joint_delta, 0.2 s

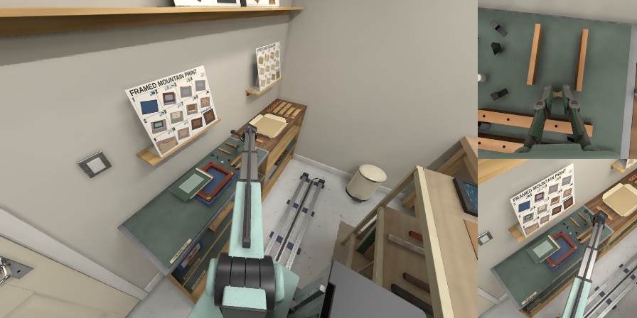R joints 61 84 195 195 27 -75 -75, 572 -719 38, 47 7 -88, 16 -99 0, 17. Torso joints 664. Base. Head -56 42. Camera 1 100 841, 41 -62 -67, -83 -55 0

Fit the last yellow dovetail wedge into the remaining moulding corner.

R486517488488482508579483 B500500500
